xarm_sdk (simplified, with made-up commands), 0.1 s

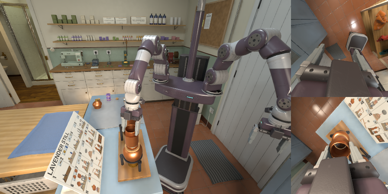R 575 -110 1123, 20 4 -98, 15 -99 -1, 61. L 331 458 1115, 0 0 -100, 0 -100 0, 94. Base. Camera 966 200 1585, -76 -44 -48, -50 86 1
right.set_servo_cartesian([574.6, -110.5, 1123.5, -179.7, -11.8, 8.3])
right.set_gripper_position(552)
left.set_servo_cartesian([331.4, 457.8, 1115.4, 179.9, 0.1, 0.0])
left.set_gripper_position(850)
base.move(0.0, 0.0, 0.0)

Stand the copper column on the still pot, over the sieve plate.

right.set_servo_cartesian([571.7, -110.9, 1111.9, -179.7, -11.6, 8.3])
right.set_gripper_position(461)
left.set_servo_cartesian([331.6, 457.8, 1115.3, 179.9, 0.1, 0.0])
